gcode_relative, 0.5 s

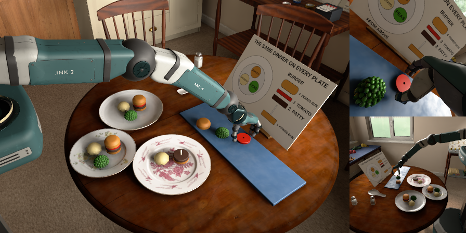R 785 -109 31, 0 0 -100, 99 -17 0, 62, tips 15 8 124, 24 86 125, 7 85 125. Base. Camera 115 -616 817, 43 62 -65, 82 -57 0

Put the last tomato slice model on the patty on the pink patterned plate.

G91 G1 X0.5 Y0.1 Z-2.4 A0.0 B0.0 C0.0 S53.4
M100 (thumb) -0.1 4.8 0.0
M100 (index) 0.0 -5.2 0.0
M100 (middle) 0.0 -5.0 0.0
